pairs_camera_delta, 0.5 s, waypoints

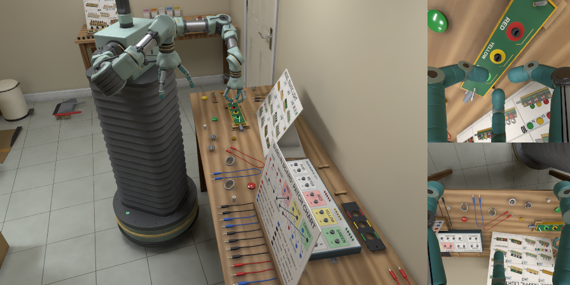R -169 -223 1375, 4 81 59, 36 -56 75, 142, tips 0 -82 147, 71 41 147, -71 41 147. L 121 -225 1875, 5 81 59, 31 -57 76, 28, tips 0 22 132, 19 -11 132, -19 -11 133. Base. Camera 1016, -4 -81 -58

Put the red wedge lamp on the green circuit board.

R: position x=+0 y=+0 z=+0 | L: position x=+0 y=-7 z=-5 rotation rx=-0.2 ry=+4.3 rz=+3.3 thumb thumb_x=+0 thumb_y=+1 thumb_z=+1 index index_x=+0 index_y=+0 index_z=+1 middle middle_x=-1 middle_y=+0 middle_z=+0 | base forward=+0 left=+0 turn_left=+0.0
